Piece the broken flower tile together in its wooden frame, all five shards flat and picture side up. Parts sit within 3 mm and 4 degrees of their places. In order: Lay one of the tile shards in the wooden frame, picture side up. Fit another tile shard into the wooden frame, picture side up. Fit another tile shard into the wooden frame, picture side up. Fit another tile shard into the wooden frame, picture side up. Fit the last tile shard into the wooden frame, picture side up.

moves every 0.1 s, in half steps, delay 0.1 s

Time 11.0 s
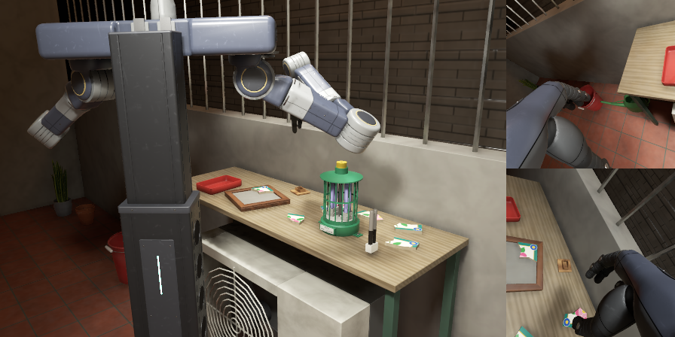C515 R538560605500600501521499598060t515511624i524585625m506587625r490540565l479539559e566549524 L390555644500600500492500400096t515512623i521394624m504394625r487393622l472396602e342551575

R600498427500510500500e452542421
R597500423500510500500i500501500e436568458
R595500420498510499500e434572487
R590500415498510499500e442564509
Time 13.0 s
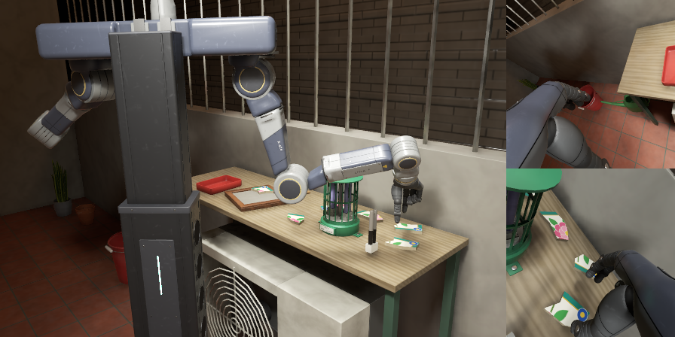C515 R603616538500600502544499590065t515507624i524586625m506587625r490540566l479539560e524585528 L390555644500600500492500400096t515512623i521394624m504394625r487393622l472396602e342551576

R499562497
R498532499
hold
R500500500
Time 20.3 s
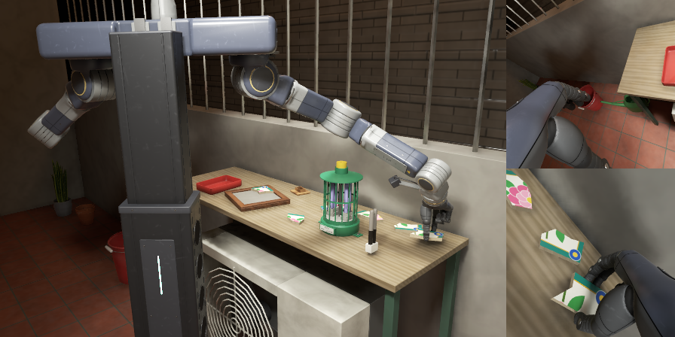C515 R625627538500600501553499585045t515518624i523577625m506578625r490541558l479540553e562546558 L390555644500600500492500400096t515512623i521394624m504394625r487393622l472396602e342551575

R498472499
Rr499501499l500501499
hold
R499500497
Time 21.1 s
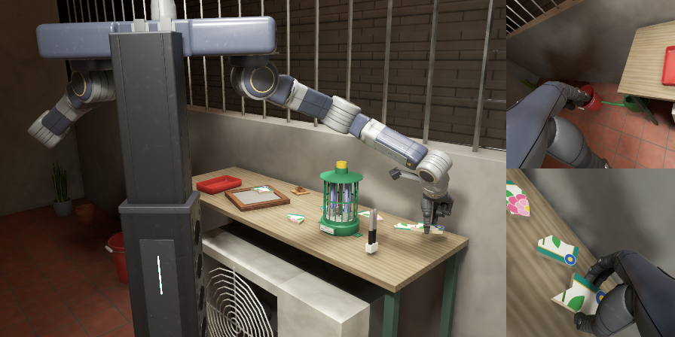C515 R625622538500600501553499585045t515518624i523577625m506577625r490542556l478542551e563544560 L390555644500600500492500400096t515512623i521394624m504394625r487393622l472396602e342551576

R497430501500498500500e501468523
R492402502e504450530
R487384507500494500500
R482380513500490500500
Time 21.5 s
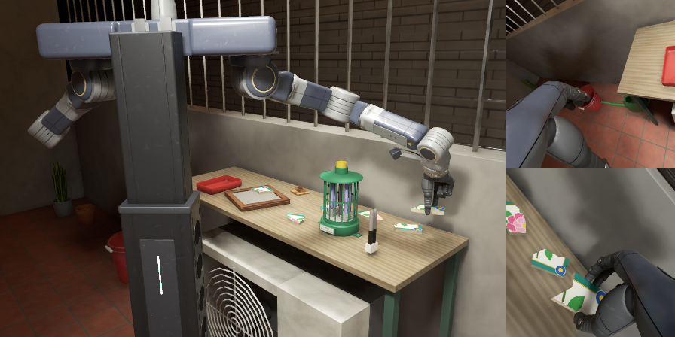C515 R623602539501600501551499586045t515517624i523577625m506577625r490542556l478542551e563534566 L390555644500600500492500400096t515512623i521394624m504394625r487393622l472396602e342551575

R471384519500486500500e492450535
R458392527502480501500e486450538
R441410541502470501500e476462544
R423438556500462500500e467454551
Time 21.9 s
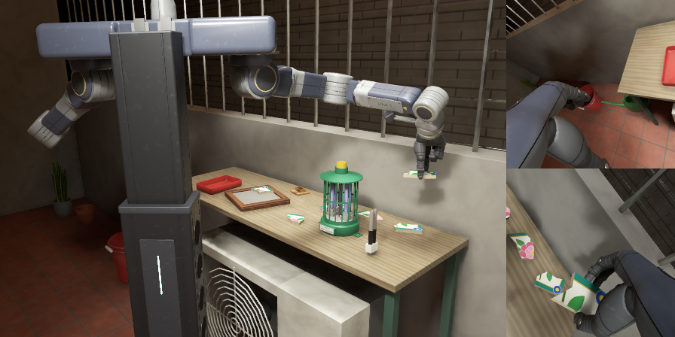C515 R617580544501600501540499592045t515517624i523577625m506577625r490542556l478542551e561526572 L390555644500600500492500400096t515512623i521394624m504394625r487393622l472396602e342551575

R410466567499456502500e456438558
R404486570499452502500e448424556 Le500500500
R401498571502448501500e442416550
R400500570502448501500e438414541
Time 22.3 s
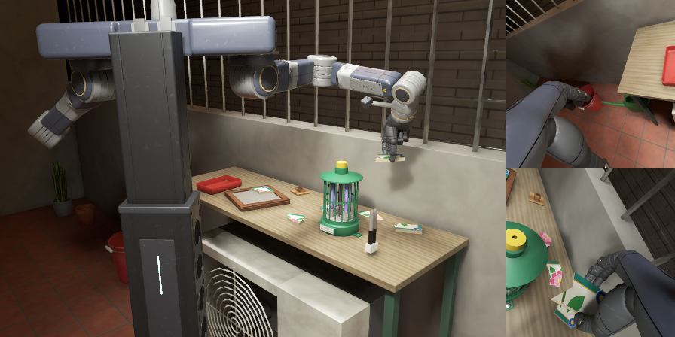C515 R595574561501600501502499600045t515517624i523577625m506577625r490542556l478542551e549508587 L390555644500600500492500400096t515512623i521394624m504394625r487393622l472396602e342551576

R400500570499448502500e433418534
R400500573499448502500e421446539
R400500573500450500500e410478544
R403500572500450500500e408492538
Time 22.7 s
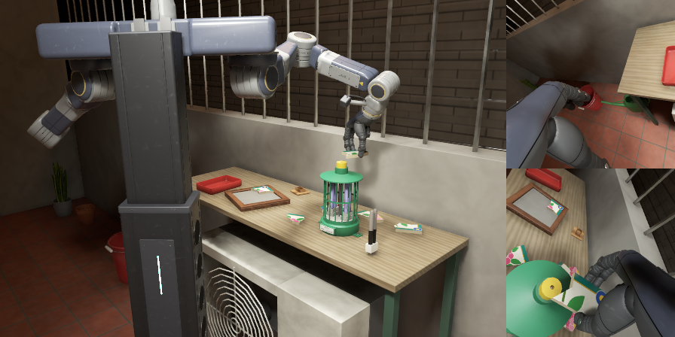C515 R575574575501600501469499595045t515517624i523577625m506577625r490542556l478542551e537497594 L390555644500600500492500400096t515512623i521394624m504394625r487393622l472396602e342551575

R404500570501450503500e407492531
R402500569501450503500e399492526
R404498570502452501500e396492518
R404498570500452500500t500514498r500501500e397494509
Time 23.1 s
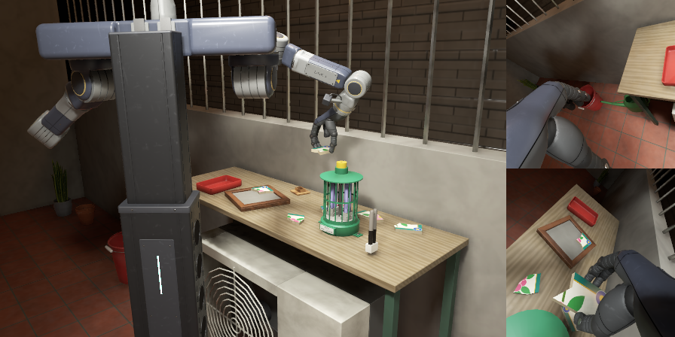C515 R551574594500600501432499573045t515517624i523577625m506577625r490542556l478542551e509495602 L390555644500600500492500400096t515512623i521394624m504394625r487393622l472396602e342551575

R404498570500450500500e402492500
R404498570502450501500e410494494
R407500570502452501500e417496489
R407500570502452501500e424498485
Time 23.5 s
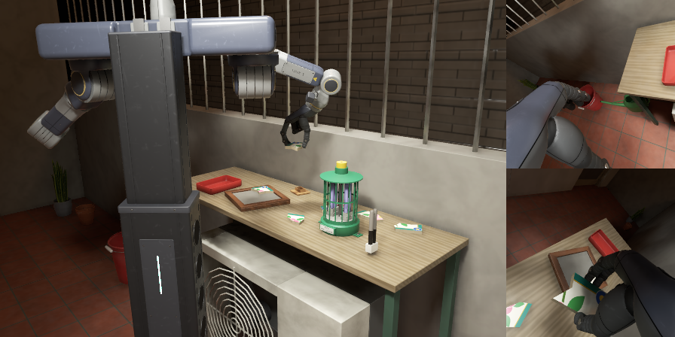C515 R532574608500600501412499547045t515517624i523577625m506577625r490543556l478542551e493493602 L390555644500600500492500400096t515512623i521394624m504394625r487393622l472396602e342551575

R406498571502452501500e434500484
R406498571502452501500e442504484
R407502570502452501500e454512488
R407504570502452501500e464516491
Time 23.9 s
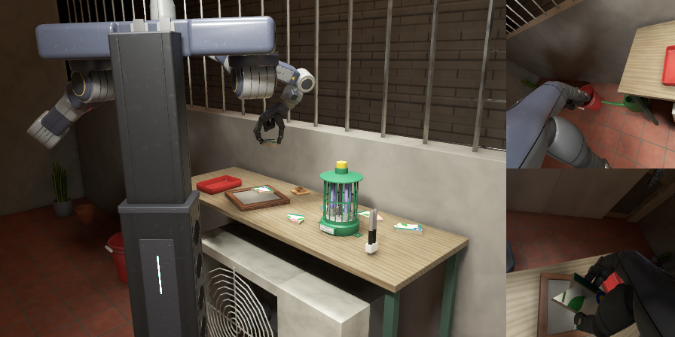C515 R511574625499600502401499511045t515517624i523577625m506577625r490543556l478542551e477493598 L390555644500600500492500400096t515512623i521394624m504394625r487393622l472396602e342551575

R411520565500454500500e478530499
R421548559500458500500e492546507
R437576548502466501500
R456598535504476502500
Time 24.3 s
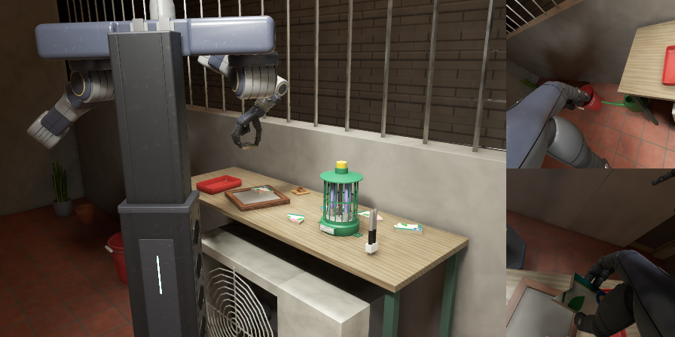C515 R492582640499600501403499477045t515517624i523577625m506577625r490543556l478542551e471500598 L390555644500600500492500400096t515512623i521394624m504394625r487393622l472396602e342551575

R472612521502486501500
R484616512502492501500
R492616507502494501500
R498614504502496501500
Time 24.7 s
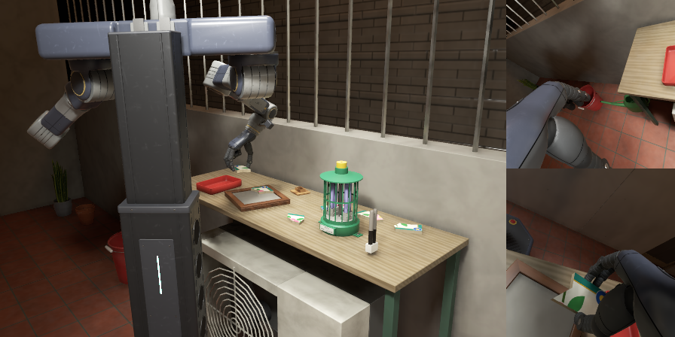C515 R485607645499600501406499466045t515517624i523577625m506577625r490543556l478542551e474518600 L390555644500600500492500400096t515512623i521394624m504394625r487393622l472396602e342551575

R500592500e545566505
R503560499
R504530497
hold
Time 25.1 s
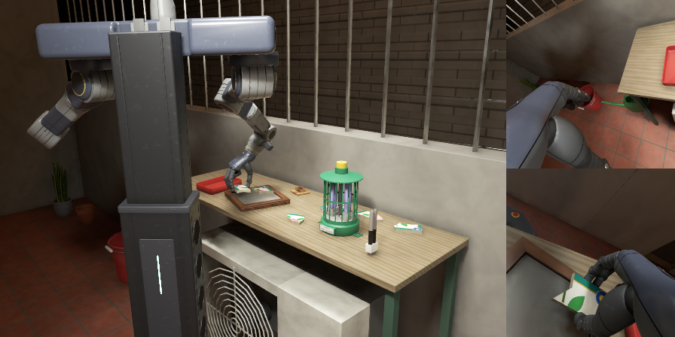C515 R484625645498600501406499465045t515517624i523577625m506577625r490543556l478542551e483533600 L390555644500600500492500400096t515512623i521394624m504394625r487393622l472396602e342551575

hold
hold
R501498498
R502502501
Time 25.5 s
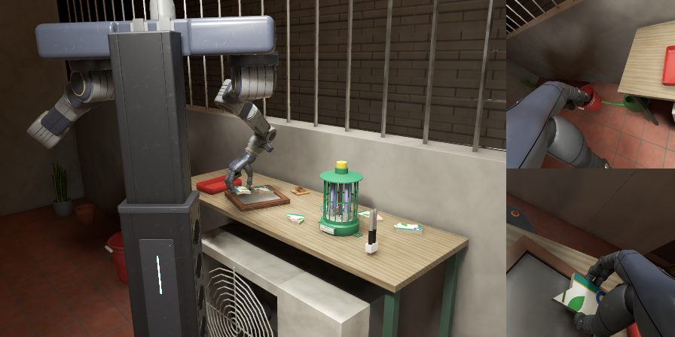C515 R484625645498600501406499465045t515517624i523577625m506577625r490543556l478542551e483533600 L390555644500600500492500400096t515512623i521394624m504394625r487393622l472396602e342551575

R501506503501502498500
R502510501
R501512498
R504510497498500504500
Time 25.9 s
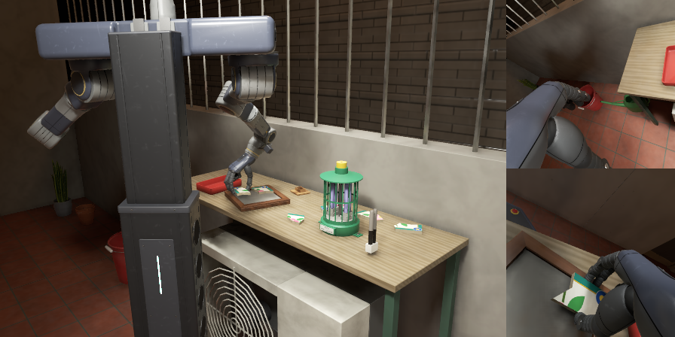C515 R484627646499600501406500466045t515517624i523577625m506577625r490543556l478542551e484535600 L390555644500600500492500400096t515512623i521394624m504394625r487393622l472396602e342551575

R503506499497500510500
R505504498496500511500
R505502496496500511500
R504500497t500507499i500497500m500496499
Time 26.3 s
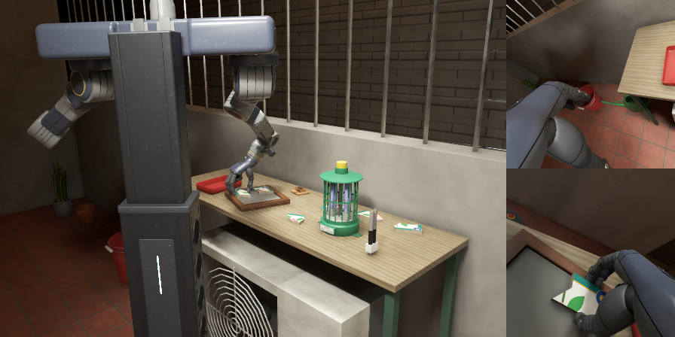C515 R485629646492600498406492466045t515517624i523577625m506577625r490543556l478542551e492539600 L390555644500600500492500400096t515512623i521394624m504394625r487393622l472396602e342551575

Rt499500500i500499500m500500501
Rt500498500i500501500m500501500
Rt500497500i500503500m500503500
hold
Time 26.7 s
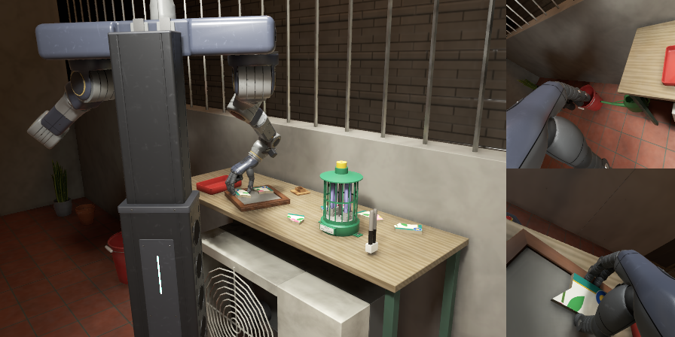C515 R485629646491600498407491466048t515515624i524578625m506579625r490543556l478542551e492539600 L390555644500600500492500400096t515512623i521394624m504394625r487393622l472396602e342551575

hold
Rt500498500m500499500r500498503l501498502
Rm500499500
Rt500498500
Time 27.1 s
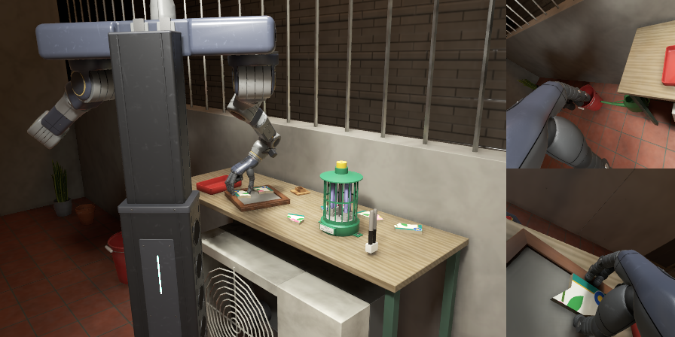C515 R485629646491600498407491466052t515514624i524580625m506580625r490541558l479540553e492539600 L390555644500600500492500400096t515512623i521394624m504394625r487393622l472396602e342551575

Rl500500501
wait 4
R503498495499500502500
hold
Rr500500502l500500502
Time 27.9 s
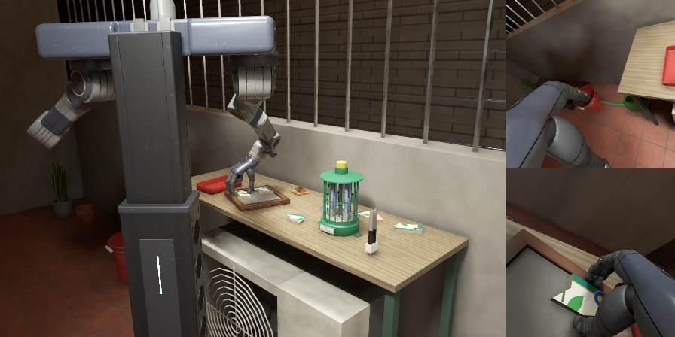C515 R485629646491600498407491466052t515513624i524580625m506580625r490541559l478540554e493539600 L390555644500600500492500400096t515512623i521394624m504394625r487393622l472396602e342551575

hold
hold
R498498495
R495498493t501500500
R494496494
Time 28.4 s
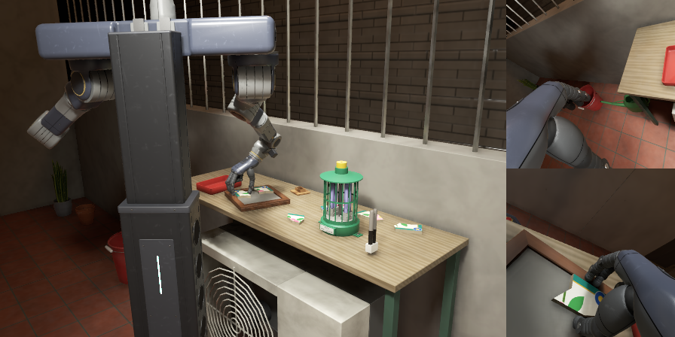C515 R485629646491600498407490466053t514512624i524580625m506580625r490541561l478540555e492539600 L390555644500600500492500400096t515512623i521394624m504394625r487393622l472396602e342551575

hold
R504490497
R510478499
R516450495500504500500m500501500r500500502l501500501
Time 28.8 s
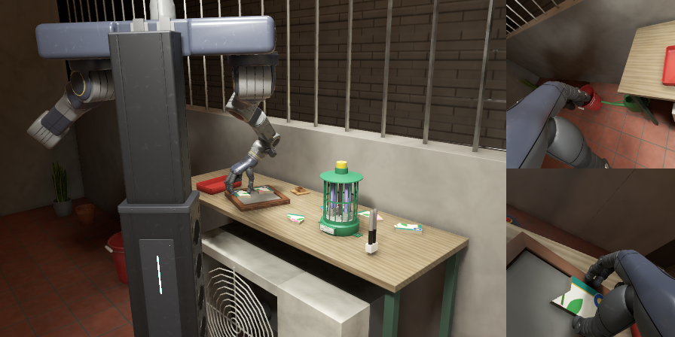C515 R485627646490600498407490466053t515512624i524581625m506580625r490541561l478540555e491537601 L390555644500600500492500400096t515512623i521394624m504394625r487393622l472396602e342551575

R525426488501508498500t500496500i500504500m500505500l501499502e462436511
R550428471501518498500t500488500i500513500m500513500l501499503e469432510
R580444455501528498500t500480500i500520500m500521500r500500502e489442508
R600466448499534497500t500480498i500518499m500521500r500500502l500500502e514464508
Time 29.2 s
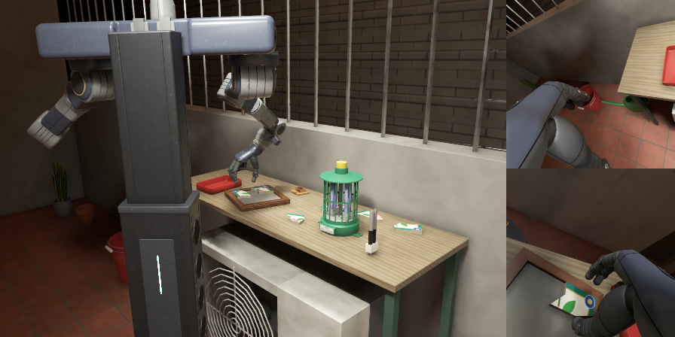C515 R491615643491600499404491473061t515509624i524585626m506585625r490541563l479539557e484526602 L390555644500600500492500400096t515512623i521394624m504394625r487393622l472396602e342551575

R606486444498536499500t500486498r500500502e530486508
R609498444499536497500i500506499e547494510
R608498445497536496500m500502500r500499501e557494509
R606498444497538496500r500499501
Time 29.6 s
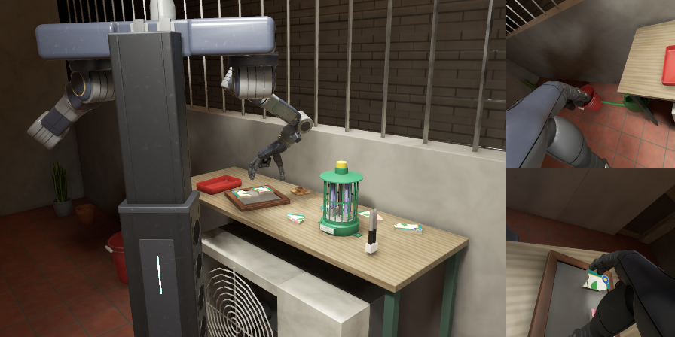C515 R516610630493600502400493503096t515488623i524605624m506606625r490541565l479539559e493520604 L390555644500600500492500400096t515512623i521394624m504394625r487393622l472396602e342551575

R607500443499538497500
R606500444499536497500e573506499
R605500446499536497500e583504495
R605500446499536497500e581508490
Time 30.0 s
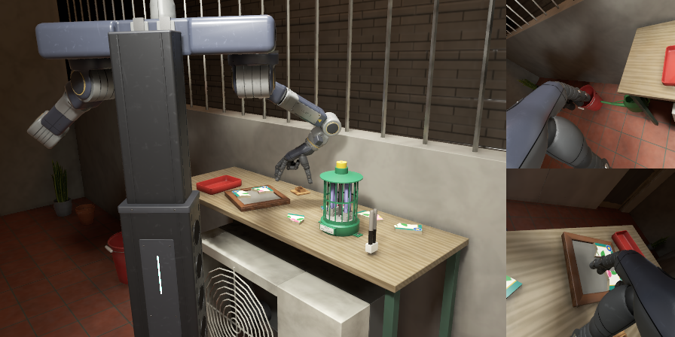C515 R540610618495600503405495531096t515488623i524606624m506606625r490540566l479539559e509521604 L390555644500600500492500400096t515512623i521394624m504394625r487393622l472396602e342551575

R604500443497538496500e584508485
R603498445497538496500e582506479
R605498446499536497500e582508472
R605500446499536497500e586510465
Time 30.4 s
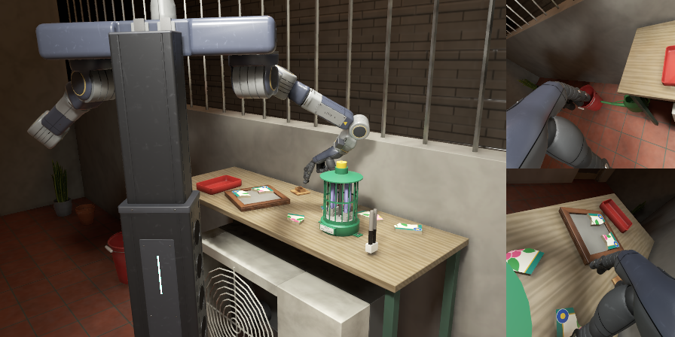C515 R564610606498600502418497557096t515488623i524606624m506606625r490540566l479539559e528523599 L390555644500600500492500400096t515512623i521394624m504394625r487393622l472396602e342551575

R603504445498536499500e585512458
R602516447498536499500e583516450
R596532450497534496500e573524447
R574556461497528496500e557540447
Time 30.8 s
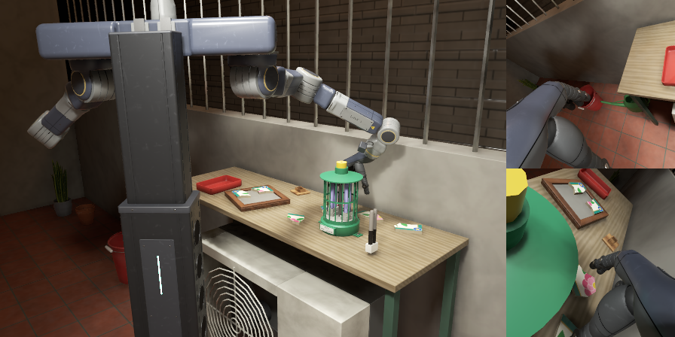C515 R584612595498600501434498575096t515488623i524606624m506606625r490540566l479539559e542525591 L390555644500600500492500400096t515512623i521394624m504394625r487393622l472396602e342551575

R549574473499518497500e542550448
R523562488501508498500
R506540497
R498516499
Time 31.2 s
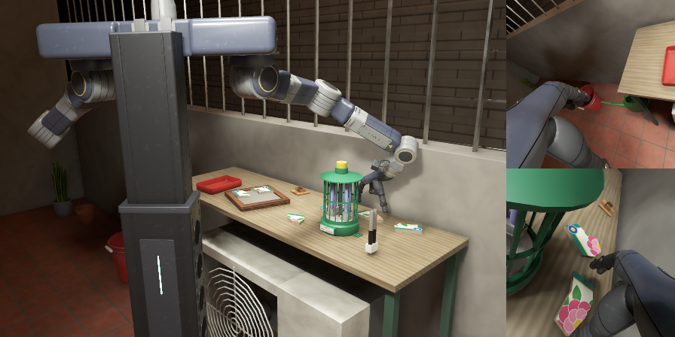C515 R597626589499600500446499584096t515488623i524606624m506606625r490540566l479539559e553534580 L390555644500600500492500400096t515512623i521394624m504394625r487393622l472396602e342551575

R496504500
R497498501
hold
hold
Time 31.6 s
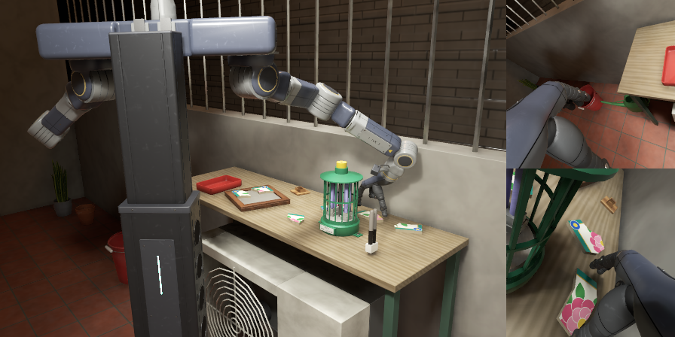C515 R597628589500600501446499584096t515488623i524606624m506606625r490540566l479539559e553536579 L390555644500600500492500400096t515512623i521394624m504394625r487393622l472396602e342551575

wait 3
R498498499
hold
R498498499
hold
R498502499500502500500
R499510497
R497516496t500502501i500499501m500498500
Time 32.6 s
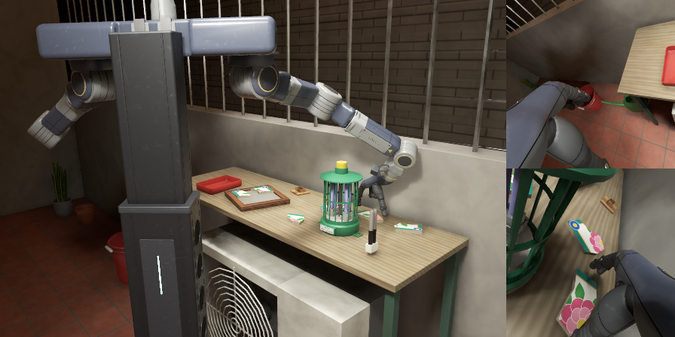C515 R596628590500600501447500585096t515488623i524606624m506606625r490540566l479539559e553536579 L390555644500600500492500400096t515512623i521394624m504394625r487393622l472396602e342551575

R497520496
R499520497t500503501i500498501m500497500
R501516498
R498510499
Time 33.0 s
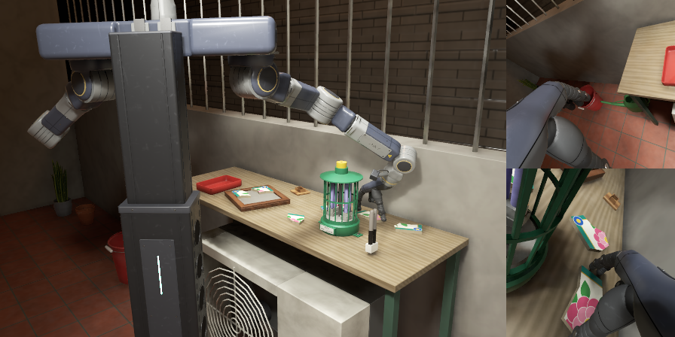C515 R596633589500600500447500585096t515490624i524604625m506604625r490540566l479539559e553540577 L390555644500600500492500400096t515512623i521394624m504394625r487393622l472396602e342551575

hold
hold
Rt500505500i500496500m500495500
Rt500506500i500495500m500494500
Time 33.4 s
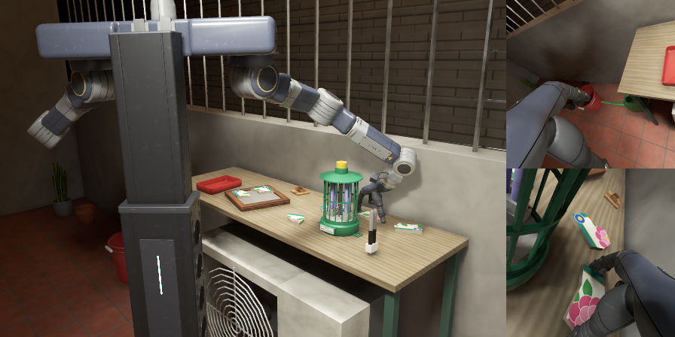C515 R596634589500600501447499585096t515491624i524603625m506603625r490540566l479539559e553540577 L390555644500600500492500400096t515512623i521394624m504394625r487393622l472396602e342551575

Ri500495500
Rt500499500i500501500m500494500
Rm500494501
Rm500494501
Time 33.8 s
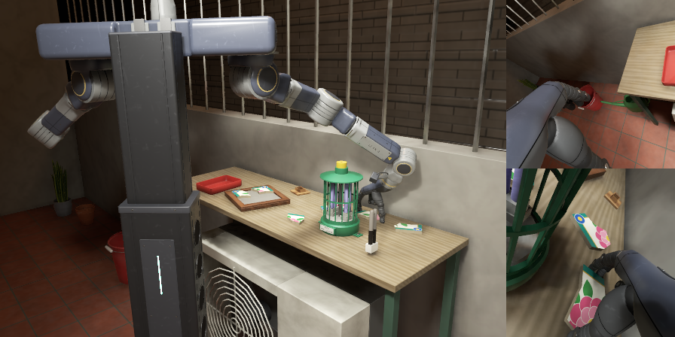C515 R596634590500600501447499585091t515493624i524601625m506598625r490540566l479539559e553540577 L390555644500600500492500400096t515512623i521394624m504394625r487393622l472396602e342551575

Rt500507501i500496501m500498501
Rt500514502i500493501m500495501r500500498l500500498
Rt500519502i500491501m500493500r500500497l501500497
Rm500491500
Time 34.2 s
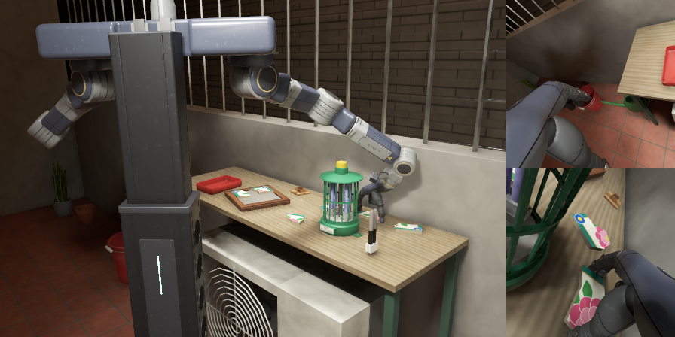C515 R596634589500600501447499585087t515496624i524599626m506598625r490540565l479539558e553540577 L390555644500600500492500400096t515512623i521394624m504394625r487393622l472396602e342551575

Rm500490500r500500497l501501497
R501494498i499492501r500500497
R501486498l500500498
R498468499r500500497l500500498
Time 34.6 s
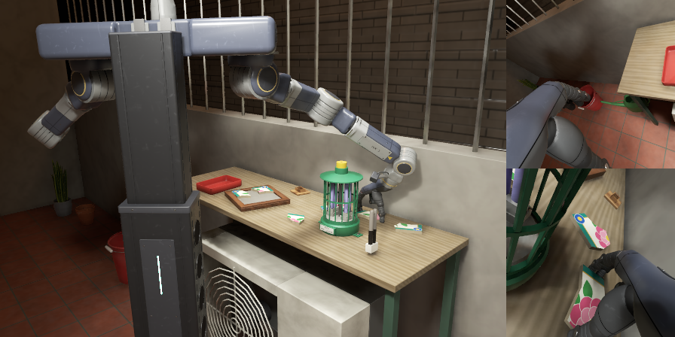C515 R597633589500600501447499585086t515496625i524598625m506597625r490540561l479540555e553540577 L390555644500600500492500400096t515512623i521394624m504394625r487393622l472396602e342551575

R498454499e496466520
R498450499m500491500r500501497l500501498
R496456498
R498474499
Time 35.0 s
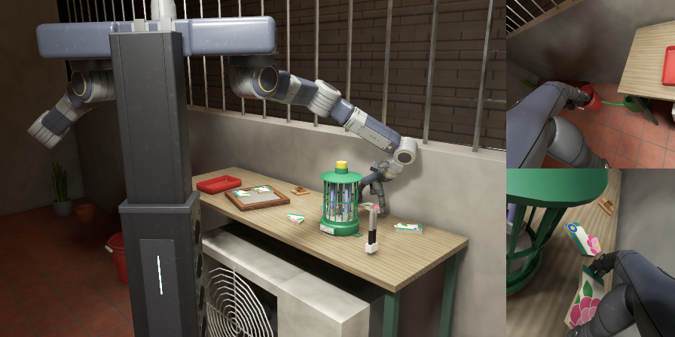C515 R596623589500600501447500585086t515496625i524598625m506597625r490541558l479541552e552533581 L390555644500600500492500400096t515512623i521394624m504394625r487393622l472396602e342551575

Rr499501498l500501499
hold
hold
R499498497r500502499
hold
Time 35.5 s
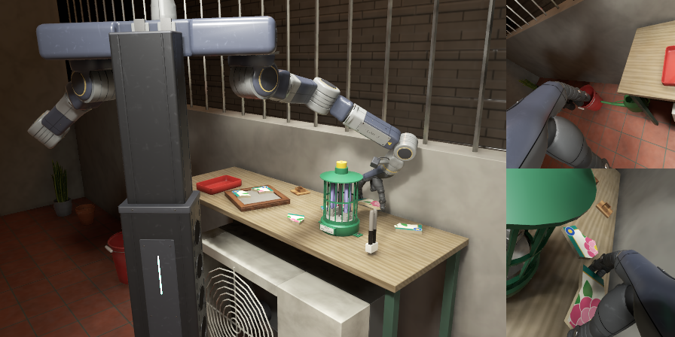C515 R596622590500600501447499585086t515496625i524598625m506597625r490542556l478542551e552532582 L390555644500600500492500400096t515512623i521394624m504394625r487393622l472396602e342551575

R495484502
R491462509
R473448528500502500500
R446448557500504500500e445454554
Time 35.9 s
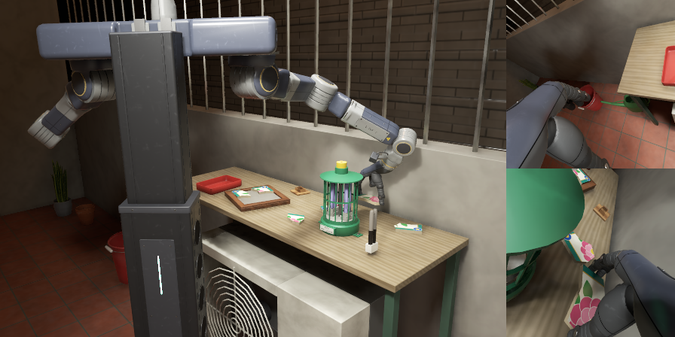C515 R595617591500600501447500585086t515496625i524598625m506597625r490543556l478542551e550530584 L390555644500600500492500400096t515512623i521394624m504394625r487393622l472396602e342551575

R425462577500504500500e423454560
R414480585500504500500e417466555
R408492584500504500500e412474547
R407494581500504500500e410476539
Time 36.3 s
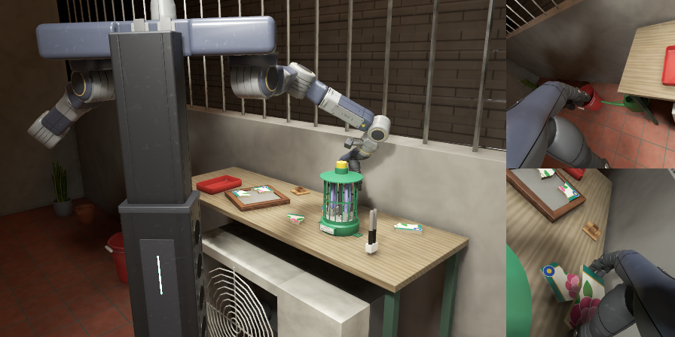C515 R576611611500600501450500587086t515496625i524598625m506597625r490543556l478542551e530519599 L390555644500600500492500400096t515512623i521394624m504394625r487393622l472396602e342551576

R406498576501504498500e407476531
R401498571501506498500e407476524
R397498566500506500500e403480517
R393498562500504500500e389496510
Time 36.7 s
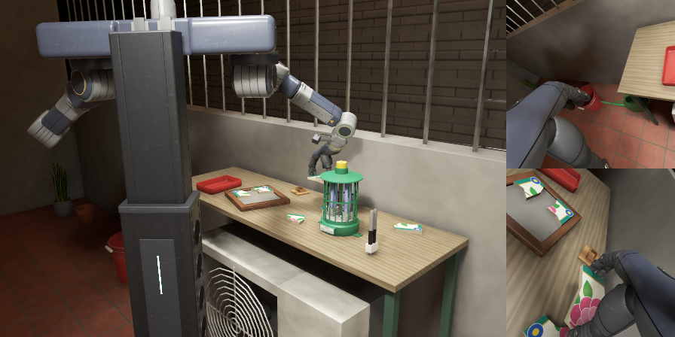C515 R554610628501600500454500589086t515496625i524598625m506597625r490543556l478542551e509514605 L390555644500600500492500400096t515512623i521394624m504394625r487393622l472396602e342551575

R389498555501504498500e389500503
R387498547503506499500e392492493
R385498539503506499500e388500484
R383500534501504498500
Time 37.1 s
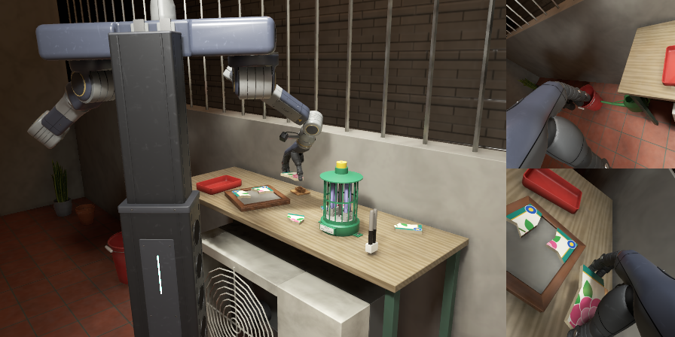C515 R532610639502600501457500590086t515496625i524598625m506597625r490543556l478542551e490514604 L390555644500600500492500400096t515512623i521394624m504394625r487393622l472396602e342551576

R382504531500504500500e394508464 Le502500501
R382510528500504500500e404514458
R392530522501504498500e417528456
R411554517e438556459
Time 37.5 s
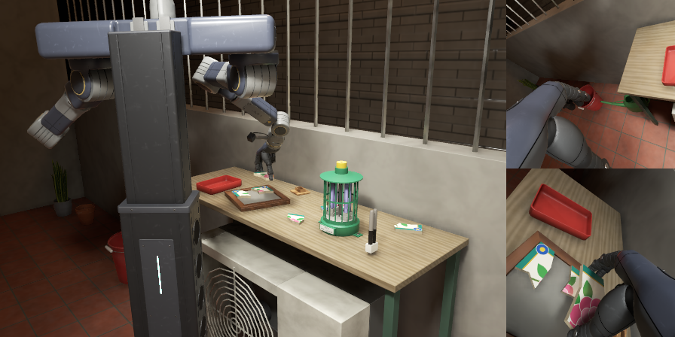C515 R506612646502600501460500592086t515496625i524598625m506597625r490543556l478542551e466515597 L390555644500600500492500400096t515512623i521394624m504394625r487393622l472396602e342551575

R442560509502502501500t501515501l500500499e457572462
R475546504502502501500e481558476
R496530500e499532493
hold
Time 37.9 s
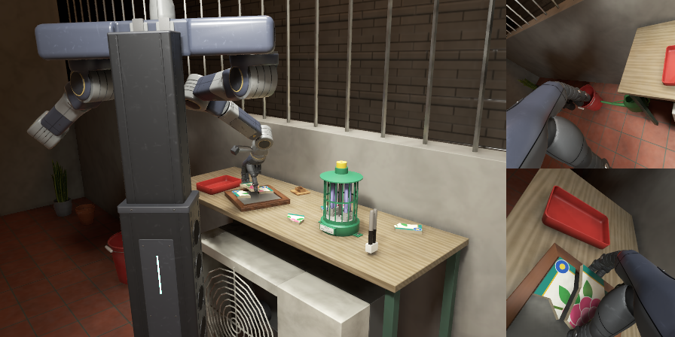C515 R494625648502600501462500592086t516496624i524598625m506597625r490543556l478542551e456529589 L390555644500600500492500400096t515512623i521394624m504394625r487393622l472396602e342551575

R502500496
hold
R501498498
R501500498504500502500
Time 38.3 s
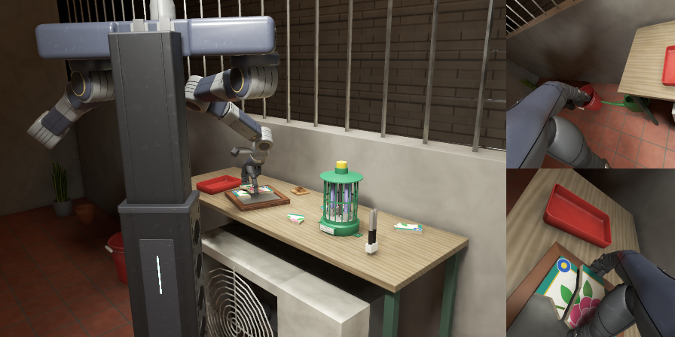C515 R494625648502600501462500592086t516496624i524598625m506597625r490543556l478542551e457529589 L390555644500600500492500400096t515512623i521394624m504394625r487393622l472396602e342551575

R502504496508500507500
R503508495510500508500
R504510497
R501510498
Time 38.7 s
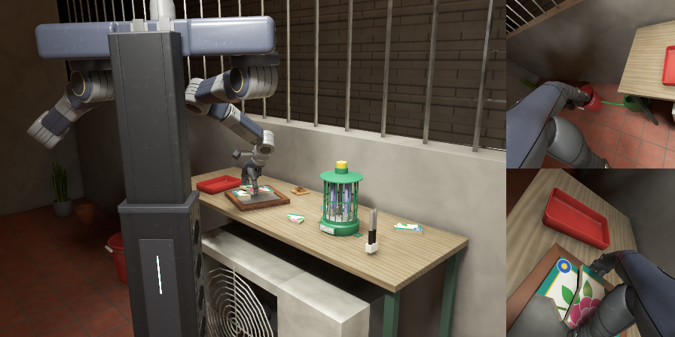C515 R494626648499600506462494592086t516496624i524598625m506597625r490543556l478542551e457531589 L390555644500600500492500400096t515512623i521394624m504394625r487393622l472396602e342551575

R501510498
R501508498
R502506496
R502506496t500508501i500496501m500496500
